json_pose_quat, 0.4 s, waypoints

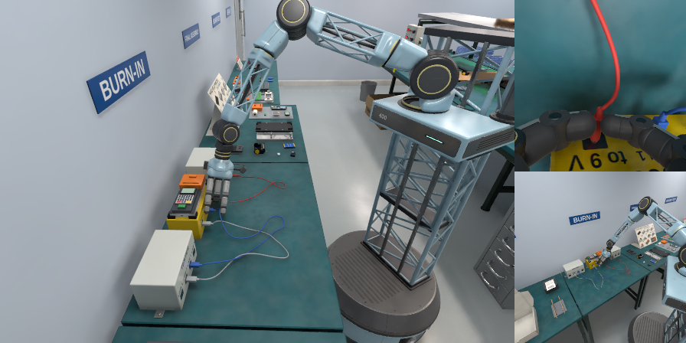R 763 -270 39, 28 13 -95, 33 92 23, 3, tips 0 -16 159, 30 96 176, 0 10 160, -30 96 176. Base. Camera 990 620 756, -35 -76 -55, -90 43 -2
{"arm": {"position": [0.763, -0.270, 0.039], "rotation": [0.127, 0.183, 0.971, 0.092], "gripper": 0.003, "thumb": [0.000, -0.016, 0.159], "index": [0.030, 0.096, 0.176], "middle": [0.000, 0.010, 0.160], "ring": [-0.030, 0.096, 0.176]}, "base": [0.000, 0.000, 0.000]}

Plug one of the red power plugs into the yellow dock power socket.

{"arm": {"position": [0.770, -0.271, 0.039], "rotation": [0.148, 0.173, 0.970, 0.083], "gripper": 0.000, "thumb": [0.000, -0.010, 0.156], "middle": [0.000, 0.003, 0.157]}}
